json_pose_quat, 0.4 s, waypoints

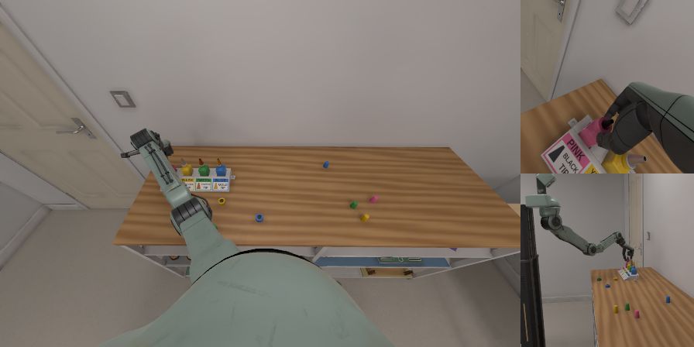R 668 528 122, 0 1 -100, 92 38 0, 17, tips 19 31 148, 20 80 150, 8 54 76, -13 52 68. Base. Head 5 50. Camera 106 6 758, 64 5 -77, 8 -100 0
{"arm": {"position": [0.668, 0.528, 0.122], "rotation": [0.004, -0.555, -0.832, -0.003], "gripper": 0.017, "thumb": [0.019, 0.031, 0.148], "index": [0.020, 0.080, 0.150], "middle": [0.008, 0.054, 0.076], "ring": [-0.013, 0.052, 0.068]}, "base": [0.000, 0.000, 0.000], "head": [0.080, 0.879]}

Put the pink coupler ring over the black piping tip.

{"arm": {"position": [0.667, 0.527, 0.122], "rotation": [0.001, -0.742, -0.671, 0.000], "gripper": 0.001, "thumb": [0.020, 0.040, 0.146], "index": [0.022, 0.071, 0.148], "ring": [-0.013, 0.051, 0.068]}, "head": [0.082, 0.880]}
